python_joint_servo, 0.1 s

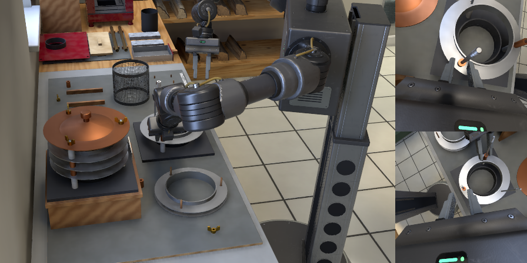R joints 116 17 -106 125 -40 9 -72, 390 24 232, -5 50 -87, 100 10 0, 28. L joints 95 51 -117 119 -33 -5 -97, 486 185 80, 20 -55 -81, -94 -35 0, 28. Torso joints 725. Base. Camera 215 1630 1019, 9 -84 -53, -99 -13 3
right.servo_j([2.029, 0.304, -1.845, 2.178, -0.696, 0.151, -1.262])
right.gripper.move(0.028)
left.servo_j([1.658, 0.884, -2.035, 2.085, -0.568, -0.080, -1.695])
left.gripper.move(0.028)
torso.move(0.725)
base.move(0.000, 0.000, 0.000)

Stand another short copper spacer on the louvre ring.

left.servo_j([1.666, 0.893, -2.034, 2.092, -0.573, -0.075, -1.693])
